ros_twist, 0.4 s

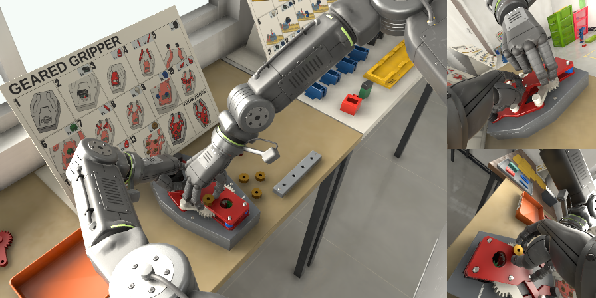R 494 -49 77, 0 0 -100, 37 93 0, 24, tips 12 21 104, 21 57 105, 5 57 105, -8 36 48, -18 35 43. L 557 -42 53, -32 -17 -93, 14 97 -22, 0, tips 27 -65 79, 24 -92 102, 4 -33 53, -8 -32 49, -19 -32 46. Base. Camera 200 315 701, 40 -57 -72, -81 -59 1

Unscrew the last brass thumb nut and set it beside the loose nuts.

right_twist: {linear: {x: -0.001, y: -0.001, z: -0.001}, angular: {x: -0.01, y: 0.02, z: -0.54}}
right_gripper: {position: 0.024}
right_thumb: {thumb_x: 0.000, thumb_y: 0.000, thumb_z: 0.000}
right_index: {index_x: 0.000, index_y: 0.000, index_z: 0.000}
right_middle: {middle_x: 0.000, middle_y: 0.003, middle_z: 0.000}
right_ring: {ring_x: 0.000, ring_y: -0.003, ring_z: 0.002}
right_little: {little_x: -0.002, little_y: 0.002, little_z: 0.002}
left_twist: {linear: {x: 0.000, y: 0.002, z: 0.000}, angular: {x: 0.00, y: 0.00, z: 0.00}}
left_gripper: {position: 0.000}
left_thumb: {thumb_x: 0.000, thumb_y: 0.000, thumb_z: 0.000}
left_index: {index_x: 0.000, index_y: -0.002, index_z: -0.001}
left_middle: {middle_x: 0.000, middle_y: 0.000, middle_z: 0.000}
left_ring: {ring_x: 0.000, ring_y: 0.000, ring_z: 0.000}
left_little: {little_x: 0.000, little_y: 0.000, little_z: 0.000}
cmd_vel: {linear: {x: 0.000, y: 0.000}, angular: {z: 0.000}}
